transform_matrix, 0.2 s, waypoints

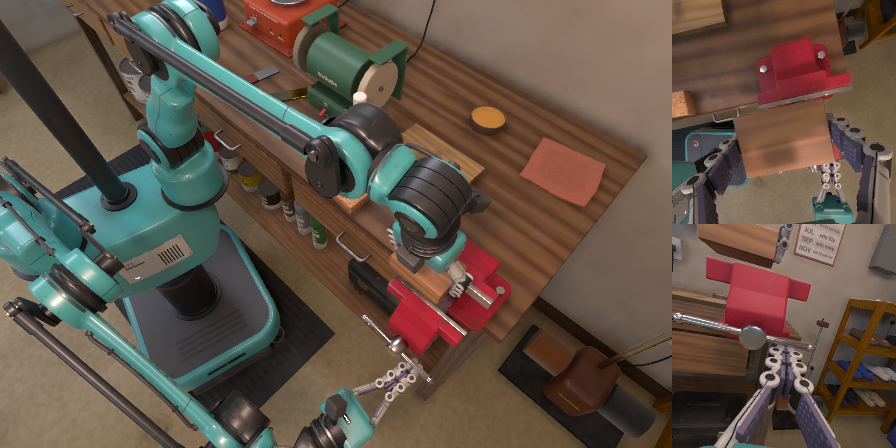R 702 348 24, -7 100 0, 100 7 0, 0. L 601 437 152, -6 25 -97, 97 23 0, 99. Camera 779 168 730, -47 27 -84, 52 85 -2
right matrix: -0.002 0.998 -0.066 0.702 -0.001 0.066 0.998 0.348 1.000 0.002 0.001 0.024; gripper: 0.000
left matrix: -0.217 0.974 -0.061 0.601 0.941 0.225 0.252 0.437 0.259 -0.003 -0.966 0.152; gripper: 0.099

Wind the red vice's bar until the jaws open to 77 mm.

right matrix: -0.002 0.998 -0.055 0.684 -0.001 0.055 0.998 0.342 1.000 0.002 0.001 0.082
left matrix: -0.218 0.974 -0.060 0.600 0.941 0.227 0.252 0.437 0.259 -0.002 -0.966 0.153; gripper: 0.089
